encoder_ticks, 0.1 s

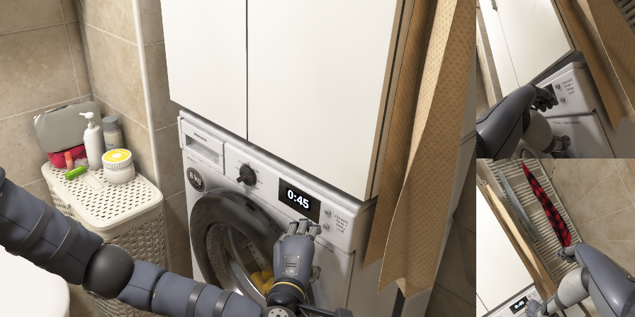R joints 27 31 -21 136 42 -45 77, 470 -26 1026, 16 96 -21, 93 -8 36, 96, tips 15 -12 123, 21 106 124, 4 106 125, -13 107 122, -28 104 102. L joints 33 14 -28 63 -67 -93 107, 637 421 739, 36 76 -54, 6 -60 -80, 62, tips 15 -9 124, 21 -85 125, 4 -85 125, -12 -86 122, -28 -88 109. Torso joints 544. Camera 539 -253 1352, -7 86 -51, 100 7 -1
2355,2396,1808,3594,2531,1530,2926,96,15,-12,123,21,106,124,4,106,125,-13,107,122,-28,104,102,2425,2208,1731,2761,1285,994,3260,62,15,-9,124,21,-85,125,4,-85,125,-12,-86,122,-28,-88,109,544

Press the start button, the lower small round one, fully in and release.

2355,2397,1808,3594,2531,1531,2926,96,15,-12,123,21,106,124,4,106,125,-13,107,122,-28,104,102,2423,2209,1730,2763,1284,994,3262,62,15,-8,124,21,-85,125,4,-85,125,-12,-86,122,-27,-88,109,544
